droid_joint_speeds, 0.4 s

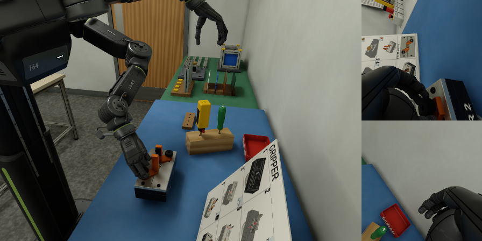R joints 106 -10 -90 49 77 -71 45, 623 143 441, 2 -1 -100, 96 29 1, 58, tips 12 4 105, 18 74 106, 3 75 106, -11 75 102, -23 77 91. L joints 68 2 -105 88 23 -58 38, 471 -145 111, 40 20 -90, -43 90 1, 25, tips 14 -22 104, 20 -60 105, 5 -60 105, -9 -34 48, -18 -34 44. Torso joints 875. Base. Camera 646 -591 570, -13 85 -51, 99 16 3

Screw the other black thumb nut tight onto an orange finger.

[0.00, -0.01, 0.00, -0.01, 0.00, 0.00, 0.00, 0.27, 0.000, 0.000, 0.000, 0.000, 0.000, 0.000, 0.000, 0.000, 0.000, 0.000, 0.000, 0.000, 0.000, 0.000, 0.000, 0.17, -0.51, -0.24, -0.50, 0.38, -0.66, 0.97, 0.74, -0.003, -0.002, -0.001, -0.001, 0.007, -0.001, 0.000, 0.007, 0.000, -0.001, 0.002, 0.016, -0.001, 0.002, 0.015, 0.001, 0.000, 0.000, 0.000]
